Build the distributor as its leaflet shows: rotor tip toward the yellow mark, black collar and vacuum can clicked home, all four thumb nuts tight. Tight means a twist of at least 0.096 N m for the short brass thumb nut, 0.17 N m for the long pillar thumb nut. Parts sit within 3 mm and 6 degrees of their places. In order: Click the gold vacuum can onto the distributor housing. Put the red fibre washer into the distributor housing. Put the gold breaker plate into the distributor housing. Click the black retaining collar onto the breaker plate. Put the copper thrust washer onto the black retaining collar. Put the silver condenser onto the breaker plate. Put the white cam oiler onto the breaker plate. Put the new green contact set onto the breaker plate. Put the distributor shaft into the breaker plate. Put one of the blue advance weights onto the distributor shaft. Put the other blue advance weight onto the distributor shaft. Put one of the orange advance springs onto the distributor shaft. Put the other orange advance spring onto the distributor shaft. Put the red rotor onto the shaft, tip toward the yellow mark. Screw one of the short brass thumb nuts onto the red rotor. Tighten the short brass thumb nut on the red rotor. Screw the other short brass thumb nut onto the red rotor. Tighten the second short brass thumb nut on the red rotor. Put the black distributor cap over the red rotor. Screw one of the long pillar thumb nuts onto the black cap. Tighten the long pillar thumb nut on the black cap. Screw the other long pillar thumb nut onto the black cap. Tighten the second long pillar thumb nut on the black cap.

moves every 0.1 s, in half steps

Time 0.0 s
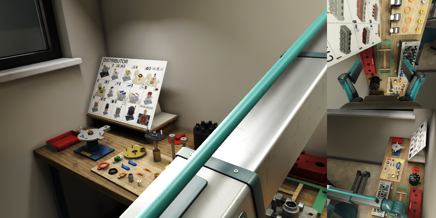C520 R617559421500600500436500423096e600510404

hold
B502500500
B508500500
B517500500
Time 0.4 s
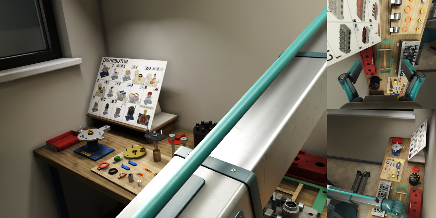C520 R616559422500600500436500423096e599510405

B527500500
B535500500
B542500500
B549500500
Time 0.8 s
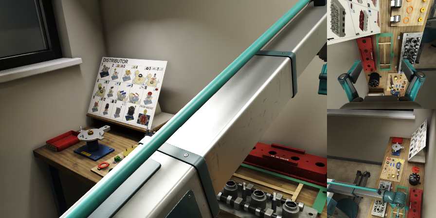C520 R604559432500600500436500423096e589510413

B555501500
B561501500
B565500500
B569500500
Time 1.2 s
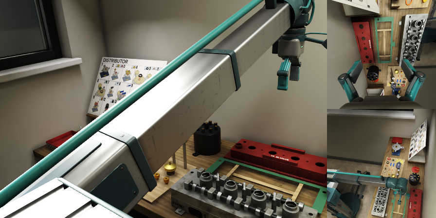C520 R584559448500600500436500423096e569510429

B571500500
B572500500
B572500500
B572500500
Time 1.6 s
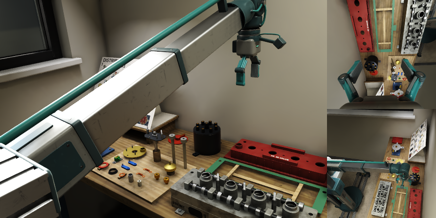C520 R560559468500600500436500423096e546510449

B570501500
B567501500
B563500500
B558500500
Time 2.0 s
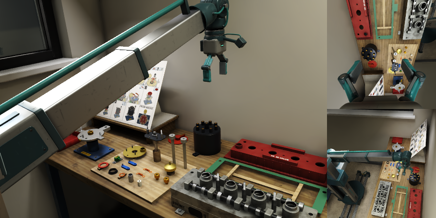C520 R539559486500600500436500423096e524510467

B552500500
B546500500
B539500500
B531500500
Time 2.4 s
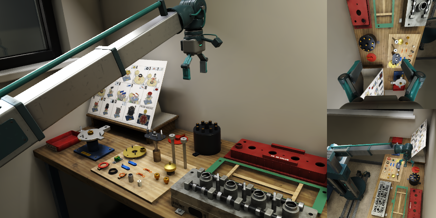C520 R524559498500600500436500423096e508510480

B522500500
B513500500
hold
hold
